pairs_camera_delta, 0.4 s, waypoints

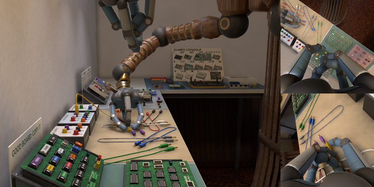R -45 131 1291, 14 79 -59, -13 61 78, 0, tips 0 20 149, 20 0 179, 0 -24 109, -19 0 179. L -9 -127 800, 20 86 48, 97 -11 -22, 0, tips 0 -19 150, 20 0 179, 0 23 110, -20 0 179. Base. Camera 383, 0 -98 -18

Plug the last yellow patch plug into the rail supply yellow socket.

R: position x=+0 y=+5 z=+1 thumb thumb_x=+0 thumb_y=+6 thumb_z=-6 index index_x=+0 index_y=+0 index_z=-1 middle middle_x=+0 middle_y=-2 middle_z=+5 ring ring_x=-1 ring_y=+0 ring_z=+0 | L: position x=+0 y=-1 z=-1 thumb thumb_x=+0 thumb_y=-7 thumb_z=-9 index index_x=+0 index_y=-1 index_z=+0 middle middle_x=+0 middle_y=+3 middle_z=+4 ring ring_x=+0 ring_y=+0 ring_z=+0 | base forward=+0 left=+0 turn_left=+0.0
